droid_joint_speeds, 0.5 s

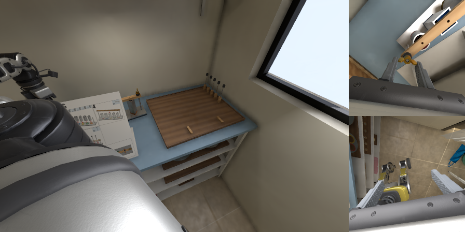R joints -4 131 43 130 -37 86 -124, 249 -205 407, 0 0 -100, 0 -100 0, 110. L joints 91 121 -98 62 -87 84 -44, 45 743 169, 0 0 -100, 25 -97 0, 41. Torso joints 460. Base. Head 43 44. Camera 100 56 538, 53 49 -69, 68 -73 0

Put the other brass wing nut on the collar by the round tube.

[0.00, 0.00, 0.00, 0.00, 0.00, 0.00, 0.00, 0.00, 0.01, -0.01, 0.00, -0.02, -0.01, 0.00, -0.63, 0.53, 0.001, 0.000, 0.000, 0.000, 0.00, 0.00]
